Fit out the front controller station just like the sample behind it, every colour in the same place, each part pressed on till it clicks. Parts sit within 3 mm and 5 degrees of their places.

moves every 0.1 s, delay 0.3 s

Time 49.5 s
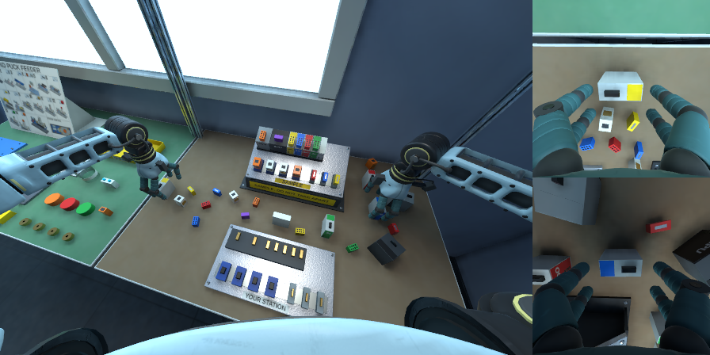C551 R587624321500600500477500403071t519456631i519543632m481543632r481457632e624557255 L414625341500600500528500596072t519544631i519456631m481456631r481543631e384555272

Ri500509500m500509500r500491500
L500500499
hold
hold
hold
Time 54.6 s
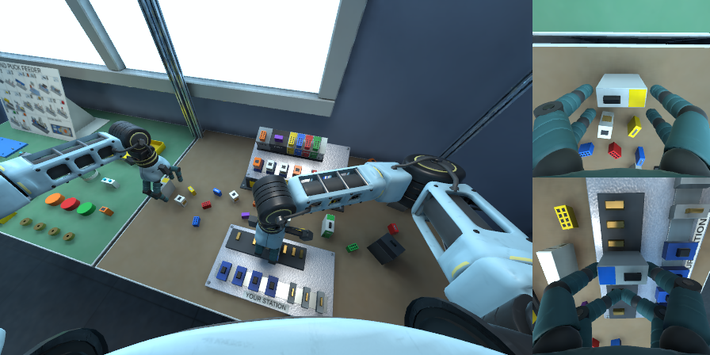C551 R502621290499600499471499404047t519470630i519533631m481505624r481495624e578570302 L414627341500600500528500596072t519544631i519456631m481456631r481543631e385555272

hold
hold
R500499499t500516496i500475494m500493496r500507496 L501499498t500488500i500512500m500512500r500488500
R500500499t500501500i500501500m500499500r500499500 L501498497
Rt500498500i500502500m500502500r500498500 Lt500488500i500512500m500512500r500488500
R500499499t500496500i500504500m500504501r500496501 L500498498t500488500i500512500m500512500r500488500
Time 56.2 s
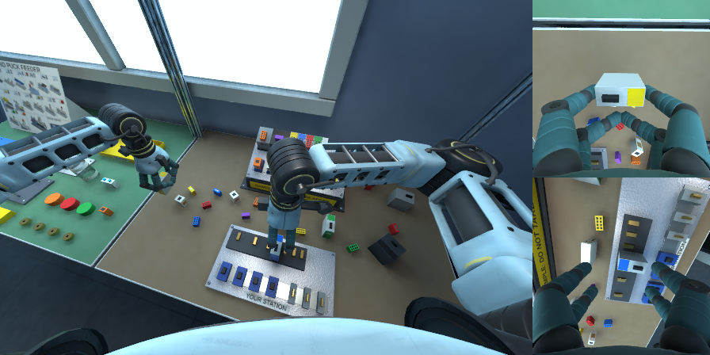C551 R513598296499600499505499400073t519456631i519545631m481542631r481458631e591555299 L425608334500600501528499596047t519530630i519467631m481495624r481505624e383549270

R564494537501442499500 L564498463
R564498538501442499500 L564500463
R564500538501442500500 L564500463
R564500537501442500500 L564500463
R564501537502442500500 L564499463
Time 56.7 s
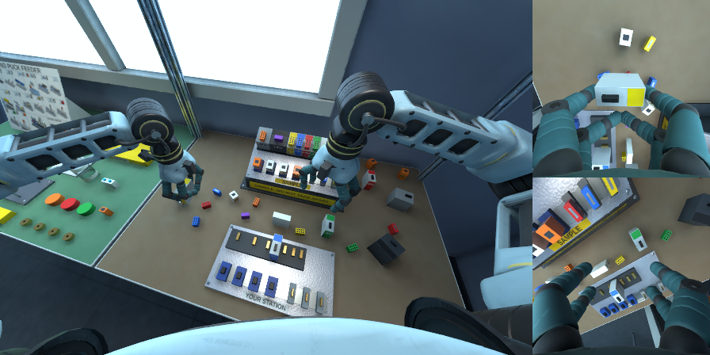C551 R539588312500600498579499439072t519456631i519544631m481544631r481456631e610552284 L452603319499600501528499596047t519530630i519467631m481495624r481505624e389546278

R564503537502442499500 L564499462
R564514538502442499500 L564500462
R563526538501442499500 L563500462
R563541538501441500500 L560500464
R563550537501442500500 L555500467e556495518
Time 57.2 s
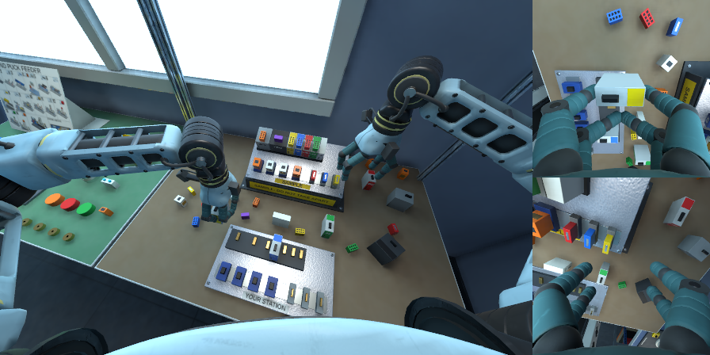C551 R567588329499600499598501521072t519456631i519544631m481544631r481456631e617553273 L479603303499600501528500596047t519530630i519467631m481495624r481505624e406546291

R558554533502447499500e498509501 L542500474e544495511
R550551528502455499500 L527501482e529497506
R533538518502469499500 L513503490e516502503
R518525509502483498500 L504507495
R507512503502493498500
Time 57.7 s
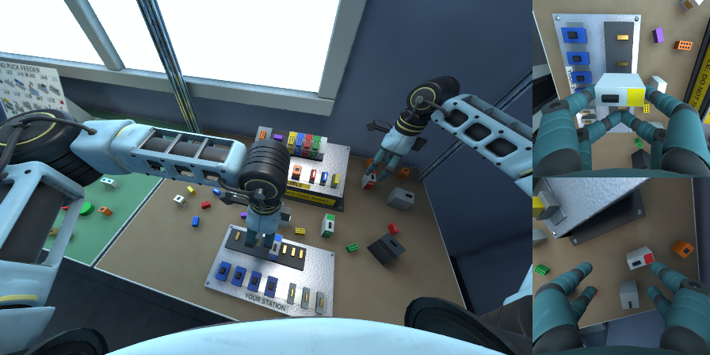C551 R593606345499600499549502587072t519456631i519544631m481544631r481456631e616556273 L501602290499600500528500596047t519530630i519467631m481495624r481505624e427543299

hold
hold
R500500499
R499500499500500500500
hold
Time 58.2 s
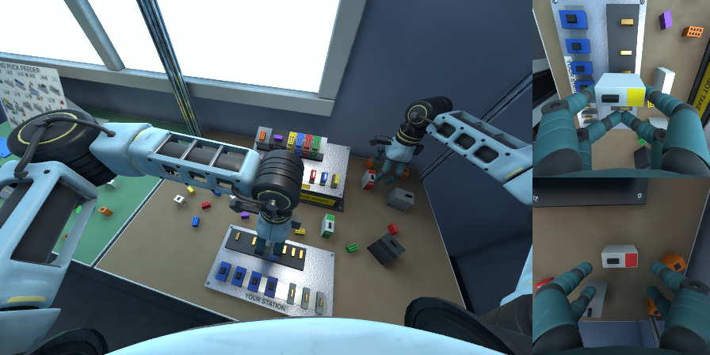C551 R600615349500600500529500596072t519456631i519544631m481544631r481456631e616558273 L504605288500600500528500596047t519530630i519467631m481495624r481505624e428545299

R499499499
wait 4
Lt500472492m500486505r500514505
L498500499
Lm500486505r500514505
Lm500485504r500515504
L499499499m500485503r500515503
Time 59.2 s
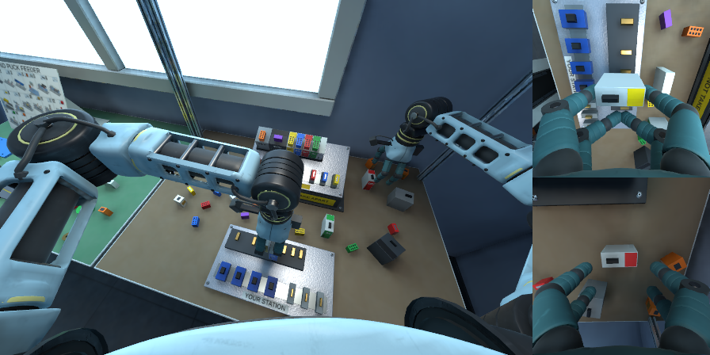C551 R600616349500600500529500596072t519456631i519544631m481544631r481456631e616558273 L504604288500600500528500596047t519530631i519467631m481492626r481508626e428545299

Lm500485502r500515502
Lm500485501r500515501
Lm500486500r500514500
hold
hold
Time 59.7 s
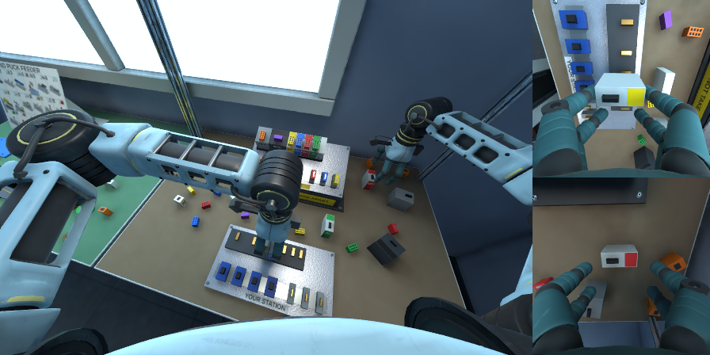C551 R600616349500600500529500596072t519456631i519544631m481544631r481456631e616558273 L504605288500600500528500596047t519530631i519467631m481470632r481530631e428545299

hold
hold
R498501498500499500500 L499499501
R498504497 L498501502499499500500
R498510498 L498507502
R499517498 L498515500
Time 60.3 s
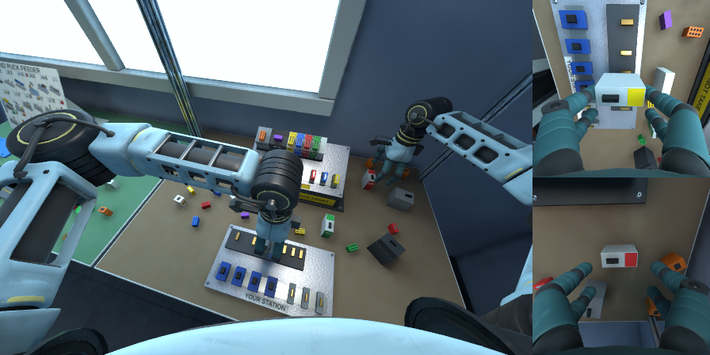C551 R600616349500600500529500596072t519456631i519544631m481544631r481456631e616558273 L504604288500600500528500596047t519530631i519467631m481458631r481542631e428545299

R499521499 L500523499
R499522499 L502527498
R499516499 L502527498
R499510499 L500524498
L499519499
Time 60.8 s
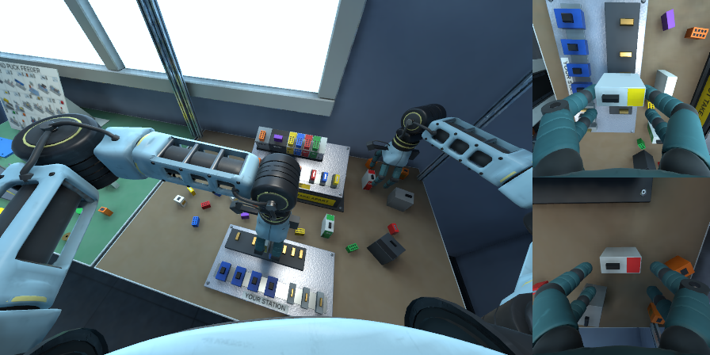C551 R600622348500600500528500596072t519456631i519544631m481544631r481456631e616560274 L504610289500600499527501596047t519530631i519467631m481458631r481542631e428548299

R499501499 L499514499
L499512499
L499511498
L499511498
L499511499
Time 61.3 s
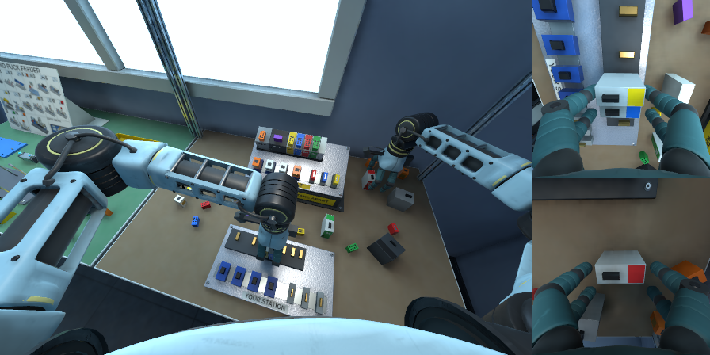C551 R599626348500600500528500596072t519456631i519544631m481544631r481456631e615560274 L504619289500600499527501596047t519530631i519467631m481458631r481542631e429552299

L499508499500500500500
L498507499
L498503499
L498498499
L498498499
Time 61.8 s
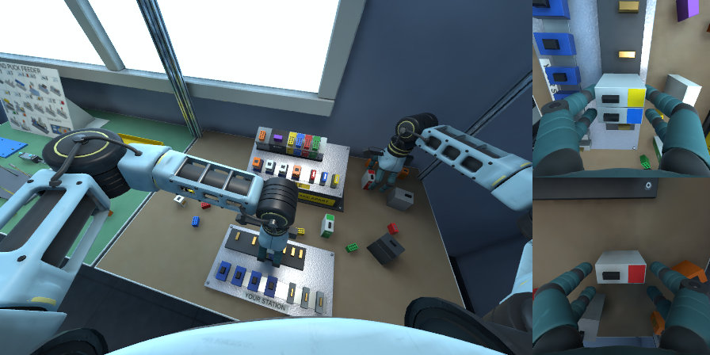C551 R599626349500600500528500596072t519456631i519544631m481544631r481456631e615561274 L504621289499600500528500596047t519531631i519468631m481458631r481542631e430553300

R499498499
hold
hold
hold
hold
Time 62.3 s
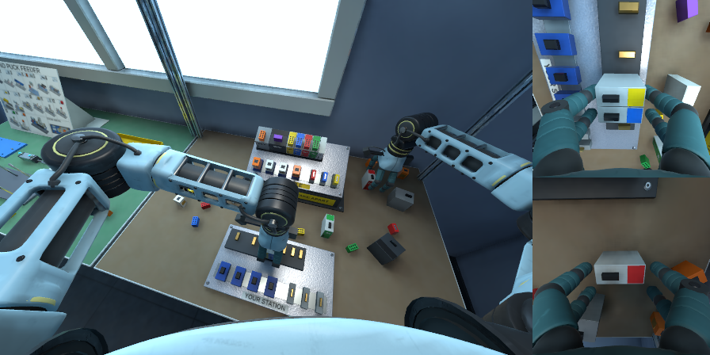C551 R599626348500600500528500596072t519456631i519544631m481544631r481456631e615560274 L504621289500600500528501596047t519531631i519468631m481458631r481542631e430553299

hold
hold
R498499499
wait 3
R499498498t500507500i500494500m500494500r500506500 Lt500478495i500535488m500498500r500502500
Rt500513500i500488500m500488500r500512500 L498500499t500492499i500513498m500499500r500501500
Rt500513500i500488500m500488500r500512500 Lt500501500i500499500
R500498499t500512500i500488500m500488500r500512500 Lt500503500i500497500m500497500r500503500
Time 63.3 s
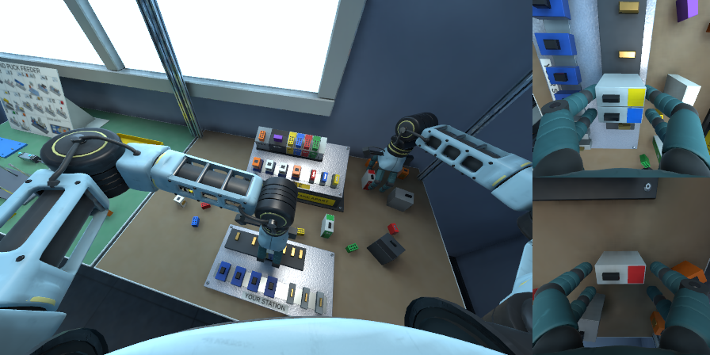C551 R599626348500600500528500596071t519457631i519544631m481543631r481457631e615560274 L504621289500600500528500596047t518531631i519468631m481458631r481542631e429553299

R499493499t500512500i500488500m500488500r500512500 L498495499t500505500i500495500m500495500r500505500
R497485497t500504499i500493499m500494499r500506499 L497488500t500511500i500491500m500496500r500503500
R489467490t500513496i500476494m500481494r500519494 L488472504500499500500m500501500r500499500
R477451481t500522492i500461485m500470487r500530487 L476459508500497500500t500506500i500495500m500504500r500496500
R460437468t500527491i500457483m500468485r500532485 L456455515500494500500t500501500
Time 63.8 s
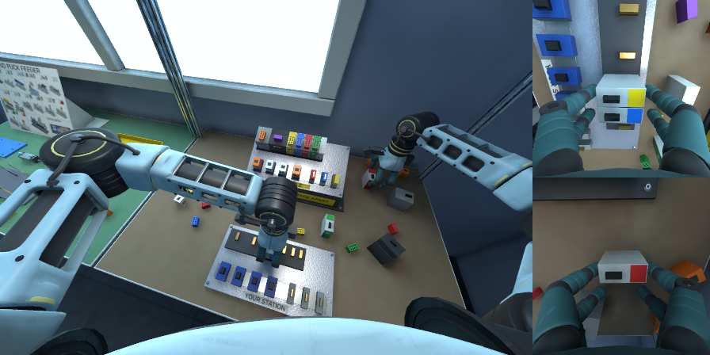C551 R599624348500600500528500596050t519470632i519536632m481527631r481473631e616560273 L504620289500600499528501596059t518537631i519462631m481454631r481546631e429552299

R445432457t500529490i500455481m500476488r500524488 L440460521500492500500t500499500
R436433449t500530490m500487494r500513494 L429475526500490500500
R433439446 L426491527500490501500
R433456445m500487493 L425511528500489501500
R434474445 L426525527500490501500
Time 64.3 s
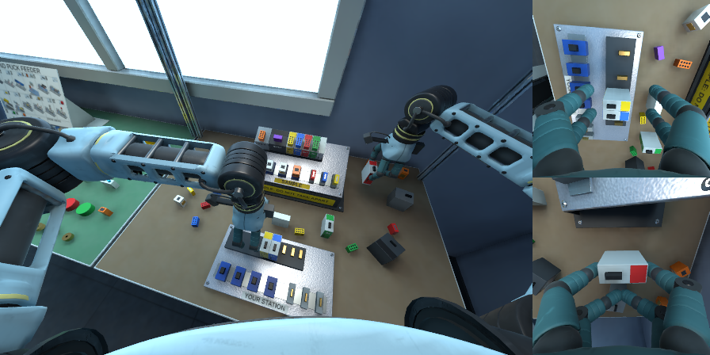C551 R582599335500600502528499596047t519470630i519533631m481505624r481495623e619554268 L485603296501600500519500598069t518543631i519458631m481457631r481543631e408545293

R434489445e488497521 L428533527500490501500
R433496445e484498527 L433534524500491502500
R432499445e478499535 L448525518501493502500
R433502445e468499542 L466514510501495501500
R433510445 L484505505
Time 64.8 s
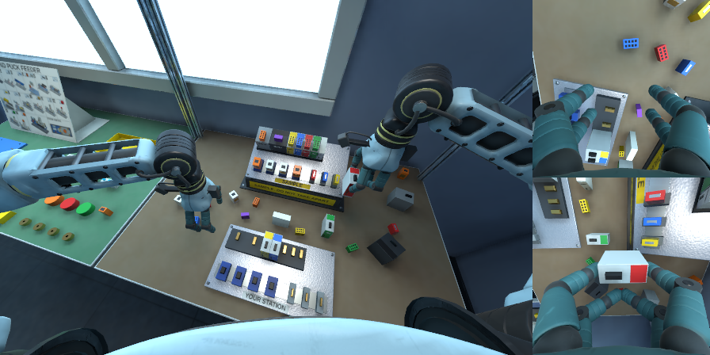C551 R553587312501600501528498596047t519470630i519534631m481505624r481494624e617552274 L455612309501600499504501600069t518542631i519458631m481457631r481542631e387550275

R435521446
R443535452
R454542461 L499500499
R471537474
R485525485
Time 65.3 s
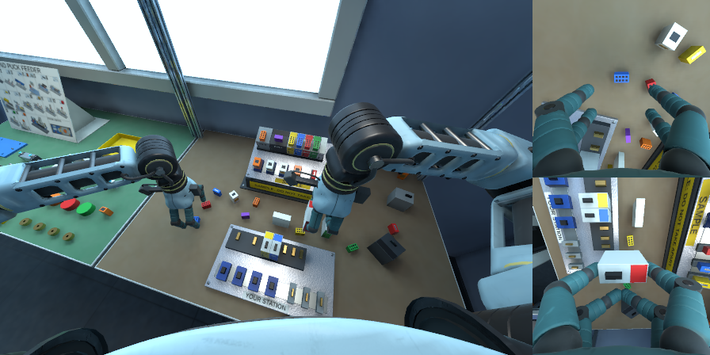C551 R525594290501600501528499596047t519470630i519534631m481505624r481494624e599554294 L447616312500600500500500600069t518542631i519458631m481457631r481542631e383551270

R495513493
hold
hold
hold
hold
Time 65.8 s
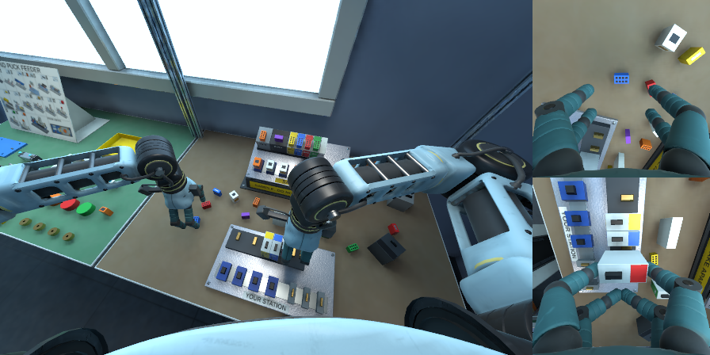C551 R517604284500600500528500596047t519470630i519534631m481505624r481494624e591559298 L446616312500600500500500600069t518542631i519458631m481457631r481542631e383551270

hold
L501499499
R501500500 L502499500
hold
hold
R501500499
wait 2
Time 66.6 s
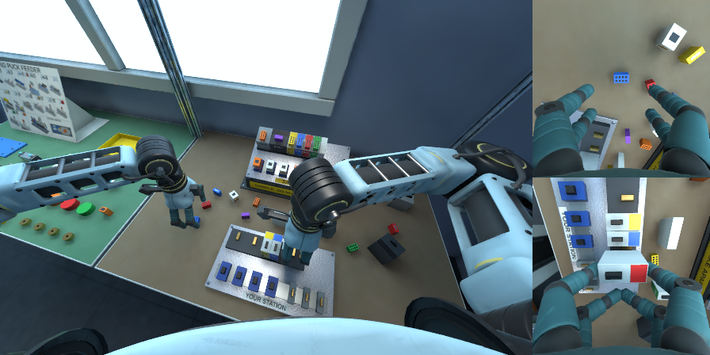C551 R517604284500600500528500596047t519470630i519534631m481505624r481494624e592559298 L447616312500600500500500600069t518542631i519458631m481457631r481542631e383551271

R501499500501500500500 L502501499500499500500t500489500i500511500m500511500r500489500
R501501500 L503504499500498500500
R501507500502499499500 L503511499t500499500i500501500m500501500r500499500
R500515500 L502518499t500492499i500513498m500512498r500487498
R499523499 L501526499t500497500i500503500m500503500r500497500
R498527500 L500530499t500488498i500516497m500517497r500484497
R498527499 L500530499t500501500i500499500m500499500r500501500e504509504
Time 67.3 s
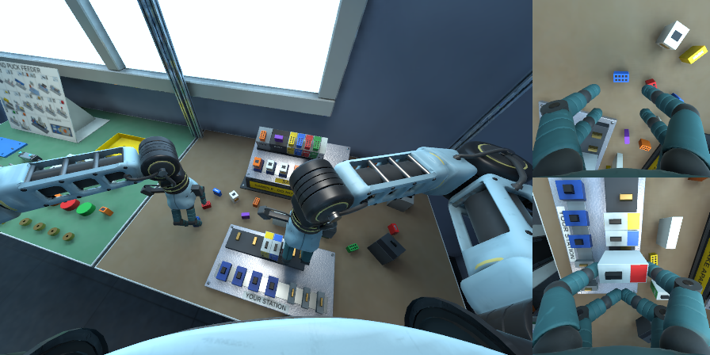C551 R518606284500600501528499596047t519470630i519534631m481505624r481494624e592560298 L447619312500600500498500600054t518535631i519465632m481465632r481535632e384553271

R499524499 L500526499t500502500m500498500e504507504
R500518499500500501500 L501518499
R501514499 L500511499
R501511499
R501511499
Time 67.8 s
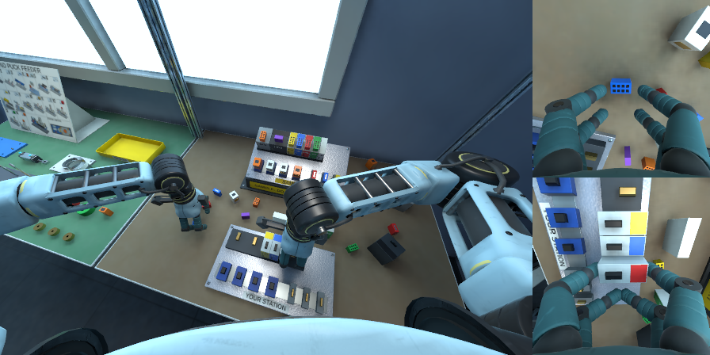C551 R517618285501600501527498596047t519470630i519534631m481505624r481494624e591566297 L448631312500600499498501600043t518530631i519471631m481471631r481529631e385557273

R501511499
R501511499
R500508499
hold
R501503499
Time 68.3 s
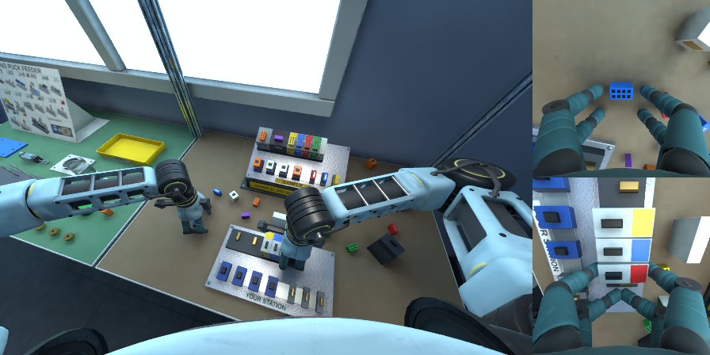C551 R517622285500600502527498596047t519471630i519534631m481505624r481494624e592567296 L447633312500600500498500600046t518531631i519469631m481469631r481531631e385557273

R501498499
hold
R500498499
hold
hold
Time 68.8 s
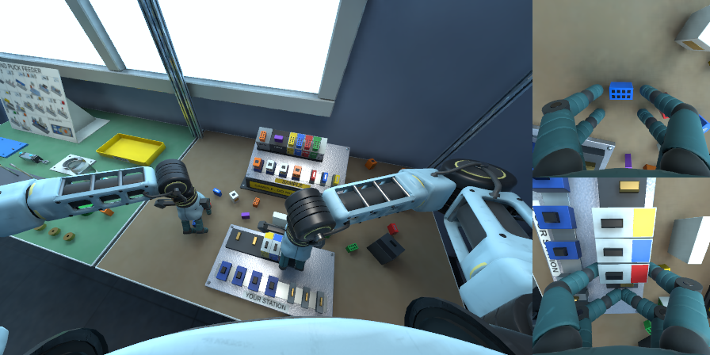C551 R517621285499600502527498596047t519471630i519534631m481505624r481494624e593567296 L447633313500600500498500600046t518531631i519469631m481469631r481531631e385557273

R501499499
Rt500522493i500464488m500490494r500510494 Lt500494500i500506500m500506500r500494500
R501500499t500508498i500487498m500496498r500504498 L501499498t500488500i500512500m500512500r500488500
Rt500499500i500501500m500501500r500499500 Lt500488500
Rt500497500i500503500m500503500r500497500 L501499498t500488500i500512500m500512500r500488500
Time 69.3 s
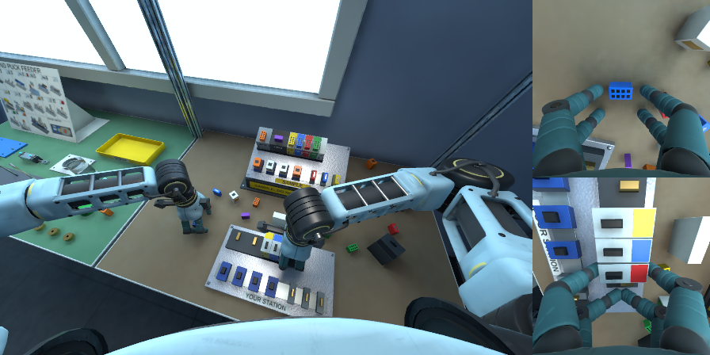C551 R517621285500600501527499596047t519471630i519534631m481505624r481494624e592567296 L447633312500600500498500600044t518530631i519470631m481470631r481530631e385557273

R500499499t500495500i500505500m500505501r500495501 Lt500494500i500506500m500506500r500494500
R500495499t500485500i500515499m500527505r500473505 Lt500492496i500515494m500513495r500487495
R501488500500501500500t500486501i500514500m500530506r500471506 Lt500483491i500529485m500524487r500476487
R505471504500504500500t500493501i500507500m500527505r500473505 L500498499t500476487i500538477m500531480r500469480
R512455511500510500500t500501500i500497500m500516502r500484502 L501494499i500536479m500523485r500477485
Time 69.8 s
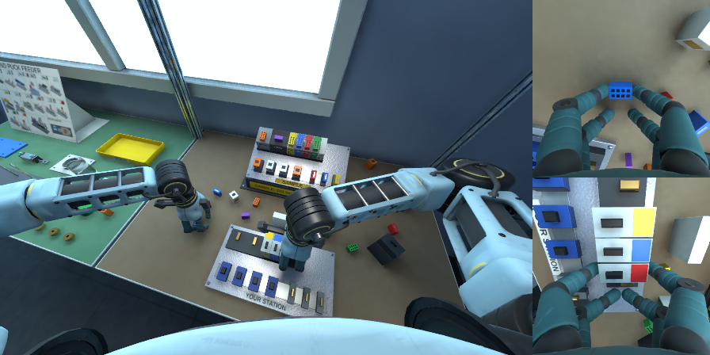C551 R517621285500600501527499596060t519464630i519540631m481513626r481487626e592567296 L448633312500600500498500600024t518519631i519479632m481485630r481515630e385557273

R525442525500522500500i500493500m500509501r500491501 L503484498t500474488i500537478m500521487r500479487
R539437539500533501500 L507474496500501500500
R550438550501542501500i500497500r500497500 L518463492500502500500
R556444555502547502500 L529456487500504501500
R558460557503549502500 L542455482500506501500
